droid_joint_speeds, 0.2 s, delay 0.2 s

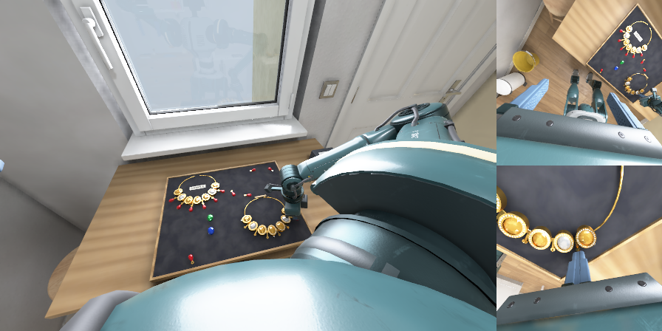R joints 64 83 -109 123 -118 70 13, 224 -387 839, -19 -16 -97, 59 -81 1, 0. L joints 136 37 -104 101 -52 98 -119, 387 152 1276, 0 0 -100, 0 -100 0, 110. Torso joints 472. Base. Head -39 44. Camera 91 -50 1404, 56 -46 -69, -63 -77 0

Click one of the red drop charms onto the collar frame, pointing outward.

[0.03, 0.03, 0.04, 0.05, 0.03, 0.06, -0.01, 1.00, 0.00, 0.01, 0.00, 0.01, 0.00, 0.00, 0.00, 0.00, 0.002, 0.000, 0.000, 0.00, 0.00, 0.00]
